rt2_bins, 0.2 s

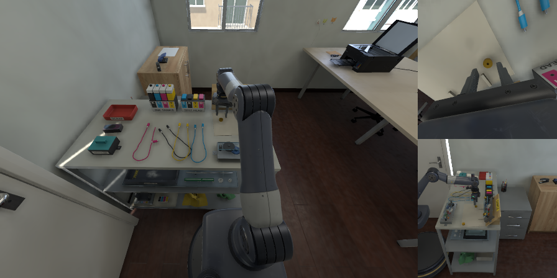R 660 77 61, 0 0 -100, 22 97 0, 43. Base. Head 0 50. Camera 19 154 594, 64 0 -77, 0 -100 0

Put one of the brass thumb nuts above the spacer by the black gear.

0 128 128 121 128 128 128 156 128 128 128 128 128
